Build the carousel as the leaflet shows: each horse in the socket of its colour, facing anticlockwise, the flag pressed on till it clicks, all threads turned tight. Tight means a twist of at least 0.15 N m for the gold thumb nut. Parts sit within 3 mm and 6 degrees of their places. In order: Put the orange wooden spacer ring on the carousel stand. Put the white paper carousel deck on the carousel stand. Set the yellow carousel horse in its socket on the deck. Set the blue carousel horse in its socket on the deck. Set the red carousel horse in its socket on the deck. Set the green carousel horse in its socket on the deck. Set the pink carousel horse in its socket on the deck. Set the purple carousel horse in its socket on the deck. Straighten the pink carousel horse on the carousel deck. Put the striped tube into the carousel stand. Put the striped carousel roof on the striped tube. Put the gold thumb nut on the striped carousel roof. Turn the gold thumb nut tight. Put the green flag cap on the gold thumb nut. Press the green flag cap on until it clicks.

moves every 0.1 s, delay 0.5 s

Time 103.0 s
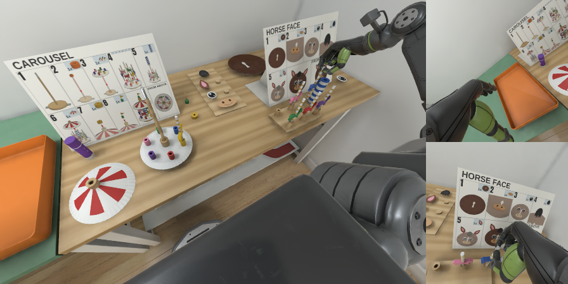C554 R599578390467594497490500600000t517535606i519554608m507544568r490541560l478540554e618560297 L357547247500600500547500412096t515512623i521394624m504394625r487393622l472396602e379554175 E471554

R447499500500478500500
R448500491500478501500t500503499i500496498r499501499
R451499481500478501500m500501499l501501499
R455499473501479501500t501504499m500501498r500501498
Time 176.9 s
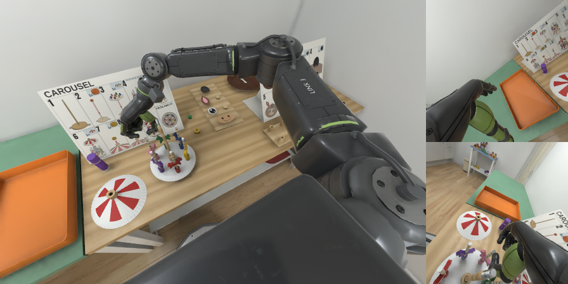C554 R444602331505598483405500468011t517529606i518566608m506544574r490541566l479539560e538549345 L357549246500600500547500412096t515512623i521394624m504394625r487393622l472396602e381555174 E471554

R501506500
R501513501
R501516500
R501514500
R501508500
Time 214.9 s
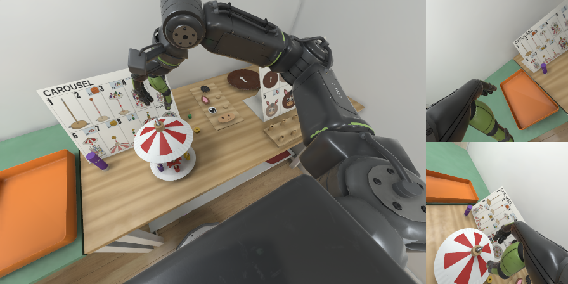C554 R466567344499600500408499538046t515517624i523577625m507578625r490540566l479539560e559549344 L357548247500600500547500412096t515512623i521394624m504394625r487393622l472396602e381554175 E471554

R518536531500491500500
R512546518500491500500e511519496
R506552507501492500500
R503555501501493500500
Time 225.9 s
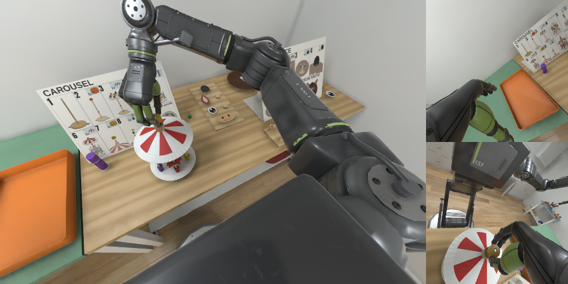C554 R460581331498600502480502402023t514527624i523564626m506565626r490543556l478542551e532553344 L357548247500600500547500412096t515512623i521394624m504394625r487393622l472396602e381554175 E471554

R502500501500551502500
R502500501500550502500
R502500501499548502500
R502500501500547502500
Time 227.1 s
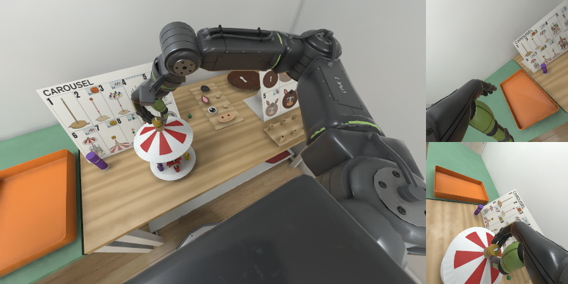C554 R460583331499600502416498554023t514528624i524565626m506565626r490543556l478542551e553544345 L357548247500600500547500412096t515512623i521394624m504394625r487393622l472396602e381554175 E471554

R502499499500551501500e457449473
R502499499500552500500e459452468
R502499500500540500500e470465472
R502499500500520501500
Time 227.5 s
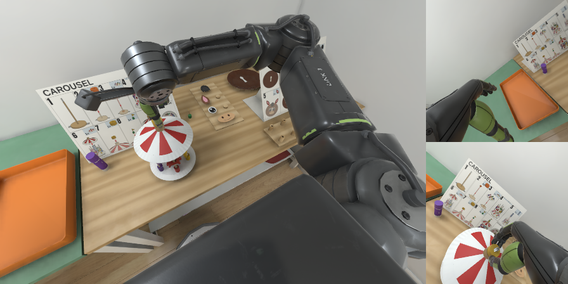C554 R460583331499600502468498595022t514528624i524565626m506565626r490543556l478542551e534535343 L357548247500600500547500412096t515512623i521394624m504394625r487393622l472396602e381554175 E471554

hold
hold
hold
R501498499499499499500t501507499i499497499m500497499
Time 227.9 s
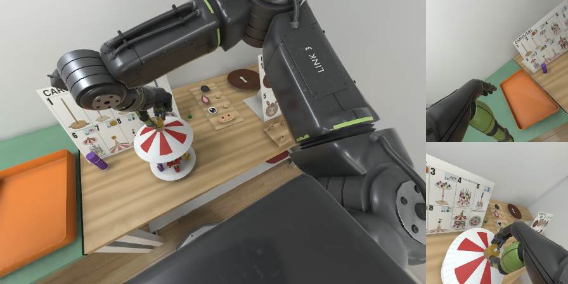C554 R460583331500600502546498589022t514528624i524565626m506565626r490543556l478542551e519516331 L358548247500600500547500412096t515512623i521394624m504394625r487393622l472396602e381554175 E471554

R501498499498499498500t500501500i500501500m500501500
R501498499498498498500t500498500i500502500m500502500
R501498499499498499500t500496500i500504500m500504500
R501498499500495500500t500492500i500509500m500508500r500499502l500499501
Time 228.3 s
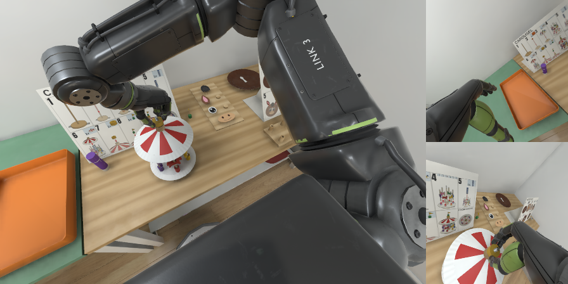C554 R460583331499600502551499586023t514527624i524564626m506565625r490543556l478542551e518515330 L358547247500600500547500412096t515512623i521394624m504394625r487393622l472396602e381554175 E471554

R501498500500489501500t500495500m500506500r500497503l500498504
R502499500500473500500i500504500r500498506l500499503
R502500500499457500500r500499504l501499505e531497510
R502499500499450500500
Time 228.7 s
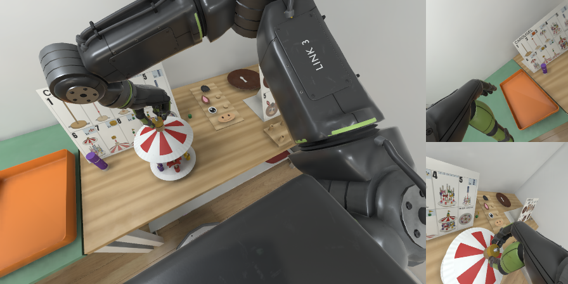C554 R460583331501600500549500587027t515525625i524567626m506567626r490543556l478542551e518516330 L358548247500600500547500412096t515512623i521394624m504394625r487393622l472396602e381554175 E471554

R502499500499448501500r500500502l501499504
R502499500499448501500t501501500i500499500r500500502l500500502e548513513
R501499500499449500500r500500502l500500502
R501499500499450500500r500500502
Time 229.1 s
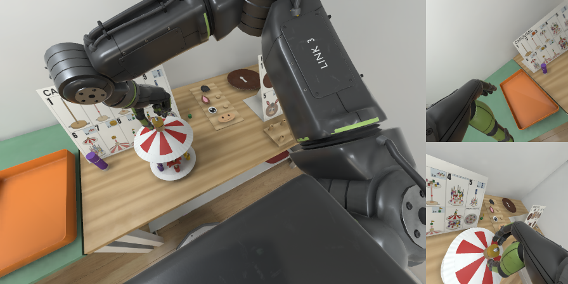C554 R460582331502600500522500598039t514520625i524574626m506573626r490540561l478540555e526515333 L358548247500600500547500412096t515512623i521394624m504394625r487393622l472396602e381554175 E471554

R501500500499452501500r500500502e537521507
R502500500499455501500
R502499500499458501500r500500501
R501499500498460501500
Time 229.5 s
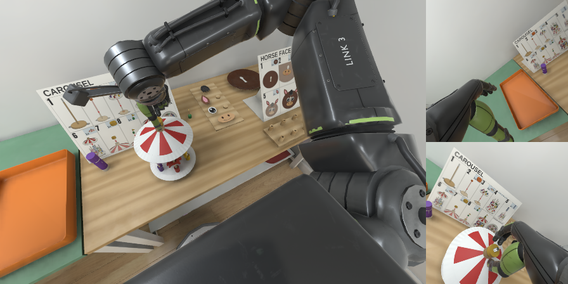C554 R460582331502600500440502580039t515520625i524574626m506573626r490540564l478539559e545520338 L357548247500600500547500412096t515512623i521394624m504394625r487393622l472396602e381554175 E471554

R501499500498460500500
R501500500499458500500
R501500500499455500500
R501500500499452500500
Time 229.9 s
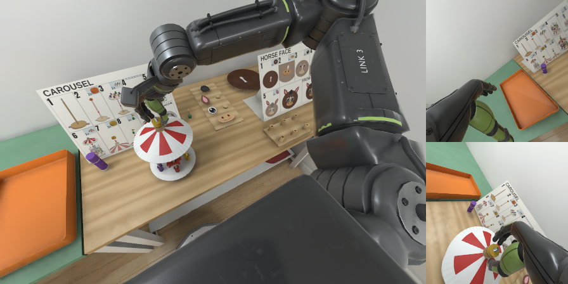C554 R460583331502600500405502531038t515520625i524573626m506573626r490540566l479539560e558529341 L357548247500600500547500412096t515512623i521394624m504394625r487393622l472396602e381554175 E471554

R501499499499450501500
R501499499499449501500
R502500499499448500500e453508498
R502500499500448500500
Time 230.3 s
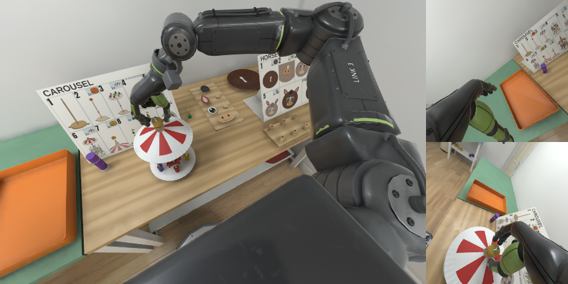C554 R460583331502600499404502471038t515520624i524573626m506573626r490540566l479539560e555539344 L357548247500600500547500412096t515512623i521394624m504394625r487393622l472396602e381554175 E471554

R502499499500448500500
R502499499500448500500e450495488
R501499500500461500500e465489488
R501499500501482499500
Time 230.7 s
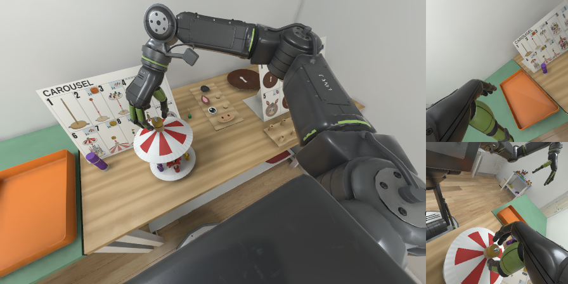C554 R460582331501600499449500414038t515520624i524573626m506573626r490540566l479539560e538546344 L357548247500600500547500412096t515512623i521394624m504394625r487393622l472396602e381554174 E471554

hold
hold
hold
hold
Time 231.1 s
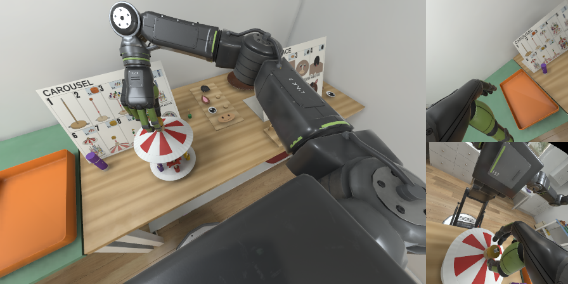C554 R460583331500600498522498403038t515520624i524573626m506573626r490540566l479539560e521545340 L357548247500600500547500412096t515512623i521394624m504394625r487393622l472396602e381554175 E471554

hold
hold
hold
hold
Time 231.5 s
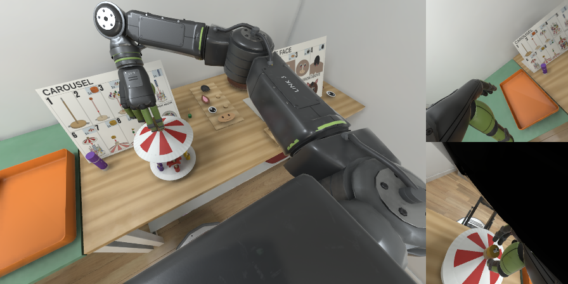C554 R460582331501600499530499405038t515520624i524573626m506573626r490540566l479539560e519543340 L358547247500600500547500412096t515512623i521394624m504394625r487393622l472396602e381553175 E471554

Rt500507500i500493500m500492500
Rt500512500m500488500
Ri500492499m500494499e500495499
Rt500501499i500497499
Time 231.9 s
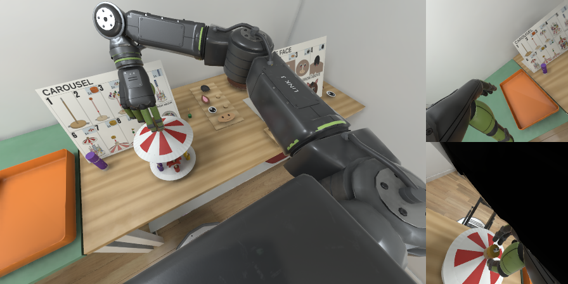C554 R460582331502600500530499405038t515520624i524573626m506573626r490540566l479539560e519543340 L357547247500600500547500412096t515512623i521394624m504394625r487393622l472396602e381554175 E471554

Rt500505498i499496499m500497498r500500499l500500499
Rt501510497i499495499m500494498r500500497l501500497
Rt501509498i499496499m500496499
Rt501509498r500500497l501500497
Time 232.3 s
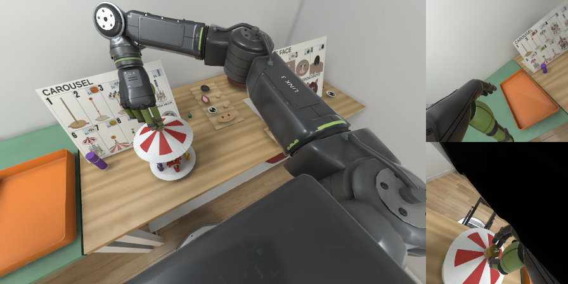C554 R460582331502600500530499405025t515526625i524566626m506566626r490540566l479539560e519543340 L358547247500600500547500412096t515512623i521394624m504394625r487393622l472396602e381554175 E471554

R501499499500501500500r500500497e501496499
R501499499500505500500r500500497l500500498
R502499499500513501500r500500497l500500498
R502500499501529501500
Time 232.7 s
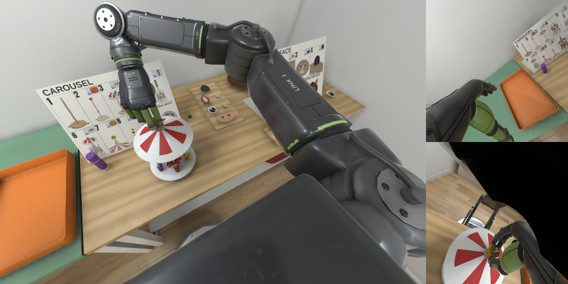C554 R460582331502600500530499405024t515526624i524565625m506564625r490540563l479539557e520542340 L358547247500600500547500412096t515512623i521394624m504394625r487393622l472396602e381554175 E471554

R502500500501544500500r500501497l500501498
R502499500501551500500
R501499500501552501500t501510498l500501498e548496506
R501499500501552501500t501511498i499495499m500496499r499501499
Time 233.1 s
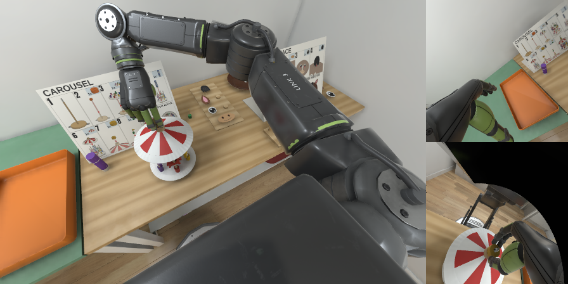C554 R460583331501600500521499402024t515526624i524565625m506565625r490540560l479539555e522542340 L358548247500600500547500412096t515512623i521394624m504394625r487393622l472396602e381554175 E471554

R502499500501552501500t501512497m500495498l500501499e543484498
R502499500501550501500r500501499l500501499
R501499500501547501500t502512497r500502499
R501499500501543501500e517472491
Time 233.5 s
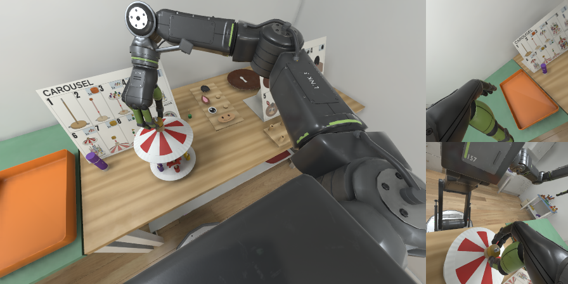C554 R460583331502600500444501417024t515527624i524565625m506565625r490541557l478541552e540542344 L357548247500600500547500412096t515512623i521394624m504394625r487393622l472396602e381554175 E471554

R502499500501540501500
R502499500501539500500
R501498500501539500500
R501498500501539500500
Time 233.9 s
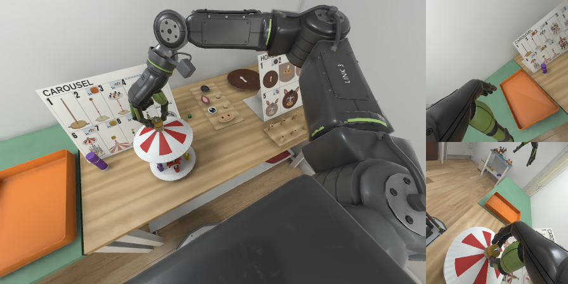C554 R460583331502600500406501467023t514527624i524565625m506565625r490542556l478542551e556534342 L357548247500600500547500412096t515512623i521394624m504394625r487393622l472396602e381554175 E471554

R501498500500541500500e480490498
R501498500500547500500
R501498499501551501500
R501498499502553500500
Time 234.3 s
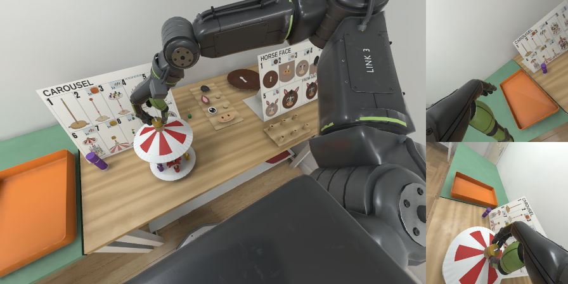C554 R460583331501600500405501531023t515527624i524565626m506565625r490543556l478542551e557522338 L357548247500600500547500412096t515512623i521394624m504394625r487393622l472396602e381554175 E471554

R501498499501553500500e448484485
R501498499501552500500
R501498499501552499500
R501498499500553499500e455495481
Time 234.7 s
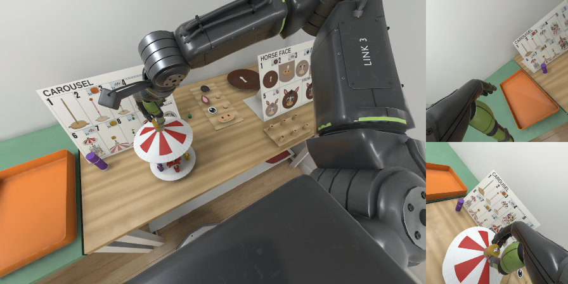C554 R460583331501600499440501580023t515527624i524565626m506565625r490543556l478542551e545516336 L357548247500600500547500412096t515512623i521394624m504394625r487393622l472396602e381554175 E471554

R501498499500543500500
R501498499500522500500
hold
hold
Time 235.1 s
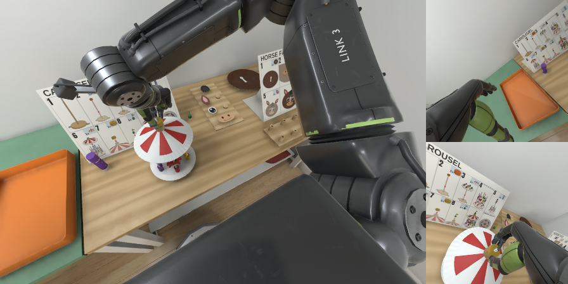C554 R460583331501600500513500599023t515527624i524565626m506565625r490543556l478542551e525512331 L357548247500600500547500412096t515512623i521394624m504394625r487393622l472396602e381554175 E471554

R501498499500500500500t501507499i500495499m500496499
hold
hold
Rt501507498
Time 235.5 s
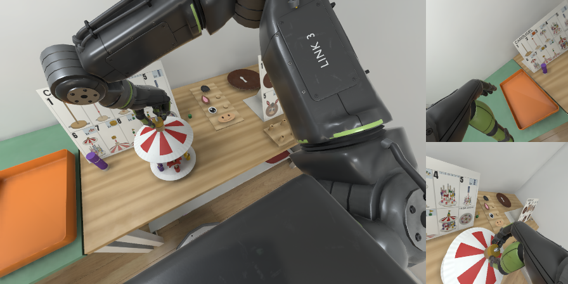C554 R460583331501600500550500587023t515527624i524565626m506565625r490543556l478542551e517511327 L358548247500600500547500412096t515512623i521394624m504394625r487393622l472396602e381554175 E471554

Rt501506499i499496499m500496499
Rt500502500i500499500m500499500
R501498499500499500500t500499500i500501500m500501500
R502499499500496500500t500497500i500503500m500503500
R502499499500492500500t500495500i500505500m500505500e504496499
R502499500499476500500t500494500i500508500m500507500r500499502l500499501
R502499501499458500500i499505499m500505499r500498506l501498505
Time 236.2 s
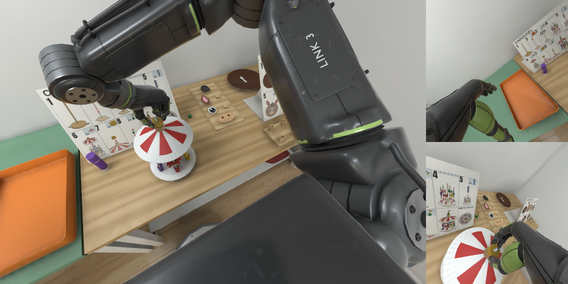C554 R460583331501600500550500587025t515526625i524566626m506566626r490543556l478542551e516511327 L357548247500600500547500412096t515512623i521394624m504394625r487393622l472396602e381554175 E471554

R502499501499450500500m500502499r500499504l500499504e540500514
R502499500499449500500r500497504l500499502
R502499499499448501500t501500500r500498504l500500502
R502499499499448501500i500499500e549517515
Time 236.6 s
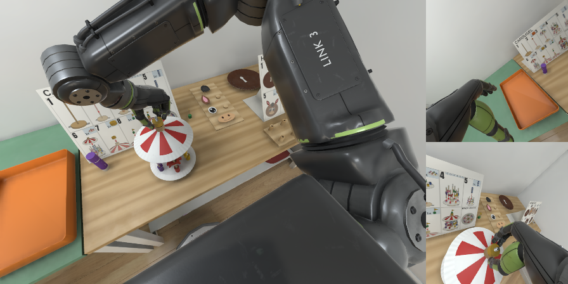C554 R460583331502600499534500594035t514522625i524572626m506572626r490543556l478541551e520510328 L358548247500600500547500412096t515512623i521394624m504394625r487393622l472396602e381554175 E471554

R502499500499449500500
R501500500499451500500r500501502l500500502
R501500500499455501500e529521507
R502499500499459501500
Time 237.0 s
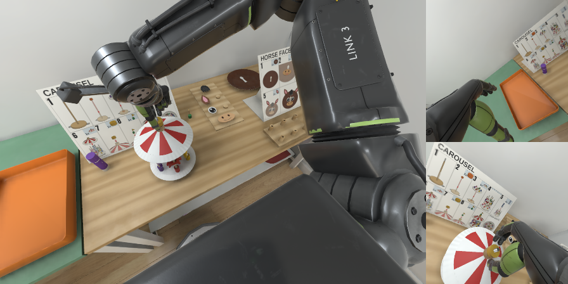C554 R460583331502600499450501587039t515520625i523574625m506574625r490539563l478540556e539513334 L357548247500600500547500412096t515512623i521394624m504394625r487393622l472396602e381554175 E471554

R502500500499461500500l501500501
R501500500498461500500e504532510
R501500500498460500500
R502500501499458500500l500499501
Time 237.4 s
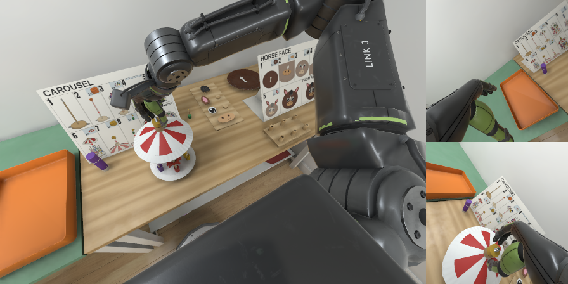C554 R460583331502600500409502541039t515520625i523573625m506574625r490540565l478540558e555521338 L357548247500600500547500412096t515512623i521394624m504394625r487393622l472396602e381554175 E471554

R501499500499454501500
R501500499499451501500e468521506
R501500498499449500500
R501499499499448500500
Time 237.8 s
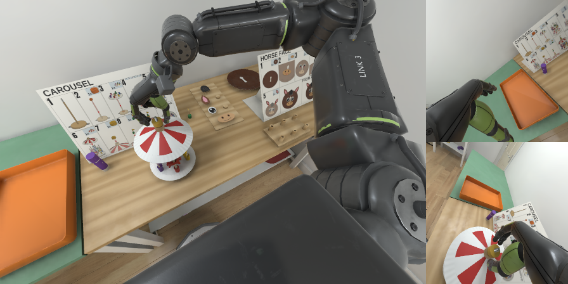C554 R460583331502600499401502483039t515520625i523573625m506574625r490540566l479540559e557533342 L357548247500600500547500412096t515512623i521394624m504394625r487393622l472396602e381554175 E471554

R501499499499447500500e449506496
R502499499500447500500
R502499499500447500500e449498488
R502500500500456500500e460492487
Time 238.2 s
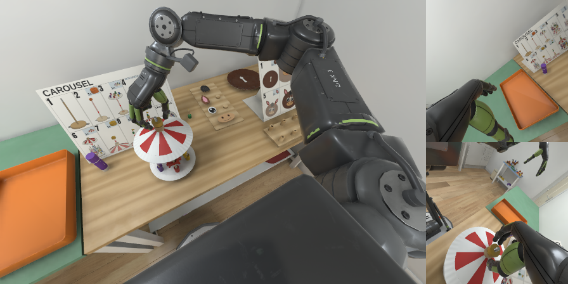C554 R460583331502600499436501423039t515520625i523573625m506574625r490540566l478539560e545543344 L357548247500600500547500412096t515512623i521394624m504394625r487393622l472396602e381554175 E471554

R502499500501476499500
hold
R502499500501499500500
hold
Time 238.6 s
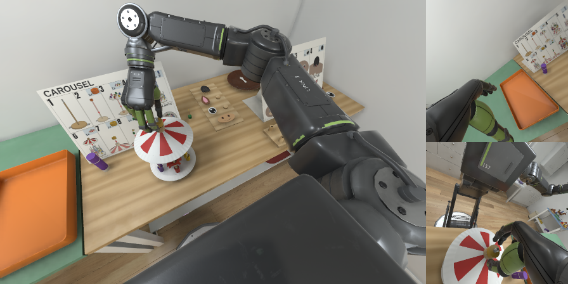C554 R460583331501600499510499400039t515520625i523573625m506574625r490540566l478539560e525545342 L357548247500600500547500412096t515512623i521394624m504394625r487393622l472396602e381554174 E471554

hold
Rt500510500i500492500m500491500
Rt500512500i500489500m500488500
Rt500503499i500498500m500498500
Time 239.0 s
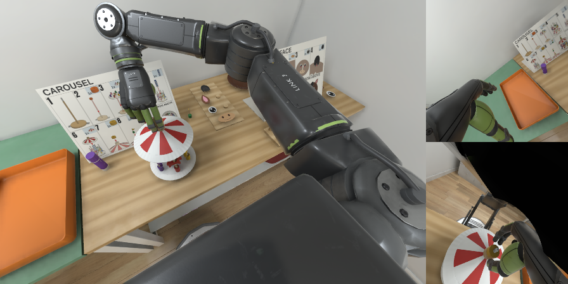C554 R460582331501600499531499405039t515520625i523573625m506574625r490540566l478539560e520542340 L358547247500600500547500412096t515512623i521394624m504394625r487393622l472396602e381554175 E471554

Rt500505498i500502500m500502499r500500499l500500499
Rt500509497i499500499m500500498r500500497l501500497
Rt501512497i499497499m500497498
Ri500497499m500497499r500500497l501501497
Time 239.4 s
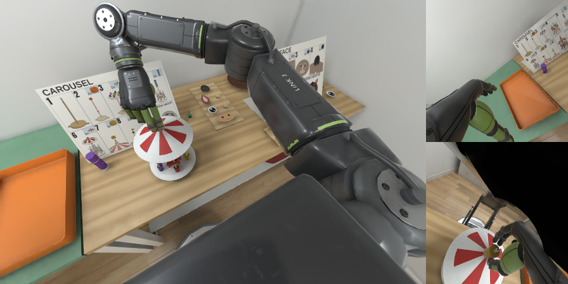C554 R460582331501600500531499405026t515525625i524566625m506566625r490540566l478539560e520542340 L357547247500600500547500412096t515512623i521394624m504394625r487393622l472396602e381554175 E471554

R502499498t501511498i500496500m500497500r500500497l501501497
Rr500500497
Ri500497499r500500497l500500498
R502499499500502500500t501512497r500501497l500500498
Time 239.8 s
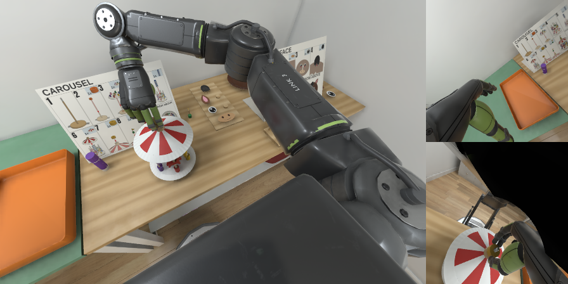C554 R460582331501600500531499405025t515527624i523567625m506567624r490540563l479539557e520542339 L358547247500600500547500412096t515512623i521394624m504394625r487393622l472396602e381554175 E471554

R502499499500506500500l500500498
R502499498500516500500r500501498l500501498
R502499498501533500500e527501509
R502499499501547500500r499501499l500501499e543498510
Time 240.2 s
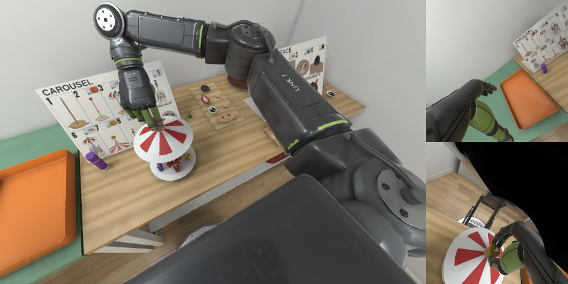C554 R460582331501600500531499405024t515527624i523565625m506566624r490540560l479540554e520542340 L358547246500600500547500412096t515512623i521394624m504394625r487393622l472396602e381554175 E471554

R502499499500552501500r499501499l500501499
R502499499500553501500m500497499e550494505
R501499499501553501500t503510498r500501499
R501499499501552501500
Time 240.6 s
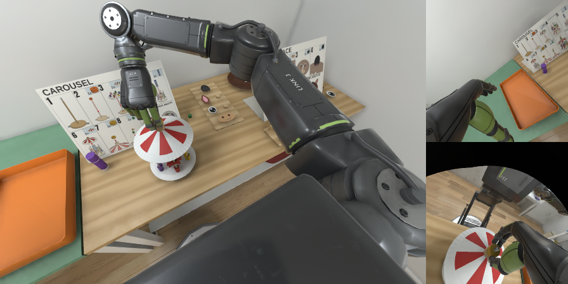C554 R460583331502600500505500400024t514527624i524566624m506566624r490541557l479541552e526543342 L358548247500600500547500412096t515512623i521394624m504394625r487393622l472396602e381554174 E471554

R501499499501549501500t504512497i499496499m500495498e534478494
R501499499500546501500e525467490
R501498499500542501500
R501498499501539501500
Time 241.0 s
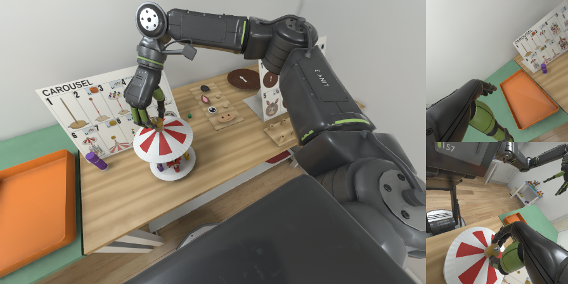C554 R460583331502600500434501425023t514528624i524566624m506566624r490542556l478542551e546540344 L357547247500600500547500412096t515512623i521394624m504394625r487393622l472396602e381554174 E471554

R501498499501538501500
R501498499501537501500e492467487
R501498499501537500500e486475490
R500498499501540500500e480490497
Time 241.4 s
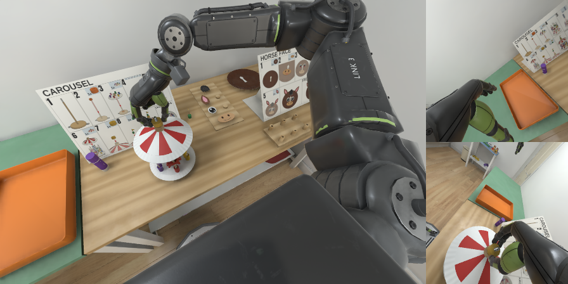C554 R460583331502600499401502484023t515528624i524566624m506566624r490542556l478542551e557528341 L357548247500600500547500412096t515512623i521394624m504394625r487393622l472396602e380554175 E471554

R500498499501546500500
R500497499501551501500
R500497499502553500500
R500497500502552500500e448483483
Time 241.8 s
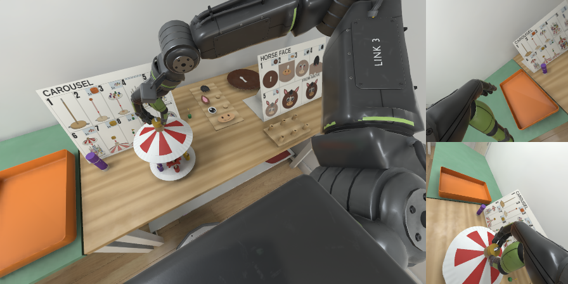C554 R460583331502600499408502539023t515528624i524566624m506566624r490542556l478542551e555516336 L357548247500600500547500412096t515512623i521394624m504394625r487393622l472396602e380554175 E471554

R500497500502552500500
R500497500502553500500
R500498500501553499500e455500483
R501498500501542499500
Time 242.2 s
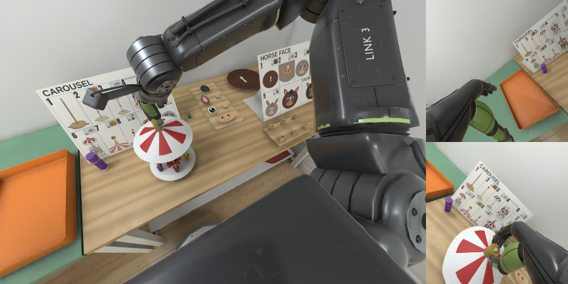C554 R460583331501600499457502590023t515528624i524566624m506566624r490542556l478542551e539510333 L357548247500600500547500412096t515512623i521394624m504394625r487393622l472396602e380554175 E471554

R501497500501522500500
R501497500500507500500
hold
hold
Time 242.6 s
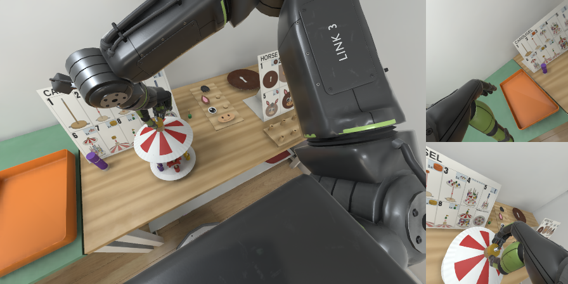C554 R460583331501600499540500592023t515528624i524566624m506566624r490542556l478542551e520508326 L357548247500600500547500412096t515512623i521394624m504394625r487393622l472396602e381554175 E471554

Rt502506499i499497500m500497500
R501498500500498500500t500501500i500499500m500499500
R501498500500495500500t500498500i500502500m500502500
R501498500500490500500t500496500i500504500m500504500
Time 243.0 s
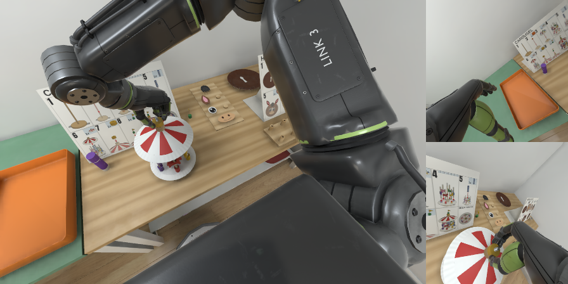C554 R460583331501600500551500586023t515528624i524566624m506566624r490542556l478542551e516508325 L358548247500600500547500412096t515512623i521394624m504394625r487393622l472396602e381554175 E471554

R501498500499474500500t500496500i500505500m500505500
R502499499499457500500i500502500e531497511
R503499500499450500500t500497500i500501500m500502500r500500503l500499504
R502499500499448500500i500501500m500501500r500499504l500499503
R502500499499448500500t500498500i500502500m500501500r500498507l501498506e547512516
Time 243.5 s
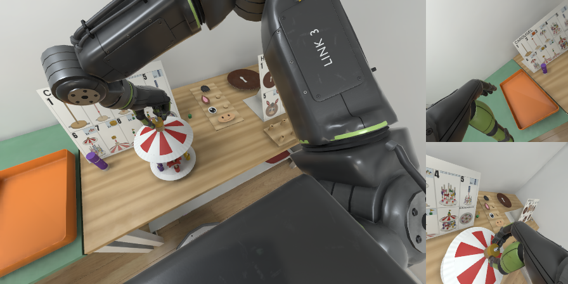C554 R460583331501600500546500589027t515526624i524568625m506568625r490542556l478542551e517508325 L357548247500600500547500412096t515512623i521394624m504394625r487393622l472396602e381554175 E471554

R501499499499448501500r500500504l500499503
R501499500499451501500r500500503l500500503e544519512
R502500500499454500500r500500502l500500502
R502500500499456500500r500500502
